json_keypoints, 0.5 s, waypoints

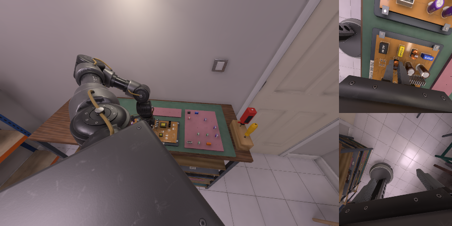R 451 -444 385, 0 0 -100, 0 -100 0, 110. L 250 501 58, 0 0 -100, 67 74 0, 12. Base. Head 54 47. Camera 97 65 689, 40 56 -73, 81 -59 0
{"right": {"points": [450.9, -444.2, 505.3, 451.0, -379.2, 385.3, 450.9, -509.2, 385.3]}, "left": {"points": [249.3, 500.6, 177.6, 260.4, 512.8, 57.6, 239.0, 489.0, 57.5]}, "base": [0.0, 0.0, 0.000], "head": [0.942, 0.813]}

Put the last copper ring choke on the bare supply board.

{"right": {"points": [451.1, -444.1, 505.3, 451.1, -379.1, 385.3, 451.0, -509.1, 385.3]}, "left": {"points": [249.0, 499.9, 167.5, 256.1, 507.6, 47.5, 242.7, 492.8, 47.5]}, "head": [0.939, 0.813]}
